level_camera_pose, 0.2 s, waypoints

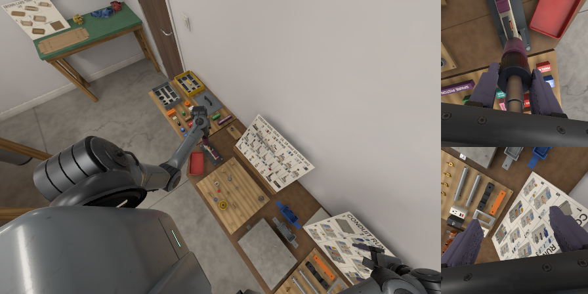R 514 664 -170, 0 100 0, 20 0 98, 94. L -105 827 465, 0 100 0, -98 0 -19, 44. Base. Camera 1053, 0 91 40, 100 0 0
R628666207500600500520500598094 L474707366500600500402500481044 B500500500

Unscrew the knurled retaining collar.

L474707366500600500451500413034
